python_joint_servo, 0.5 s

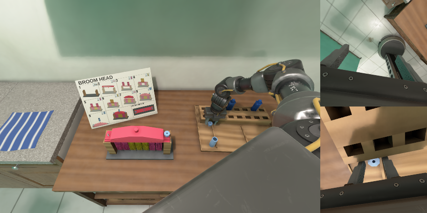R joints 60 61 -107 73 -45 -2 -45, 413 -562 40, 0 0 -100, -52 -85 0, 40. L joints -23 128 23 114 -69 29 134, 420 473 478, 0 0 -100, 0 -100 0, 110. Torso joints 916. Base. Head -30 50. Camera 117 -39 808, 56 -32 -77, -50 -87 0
right.servo_j([1.054, 1.063, -1.859, 1.266, -0.794, -0.030, -0.790])
right.gripper.move(0.040)
left.servo_j([-0.410, 2.229, 0.396, 1.988, -1.213, 0.498, 2.347])
left.gripper.move(0.110)
torso.move(0.916)
base.move(0.000, 0.000, 0.000)
head.move(-0.523, 0.872)

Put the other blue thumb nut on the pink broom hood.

right.servo_j([1.053, 1.069, -1.858, 1.278, -0.789, -0.042, -0.787])
right.gripper.move(0.000)
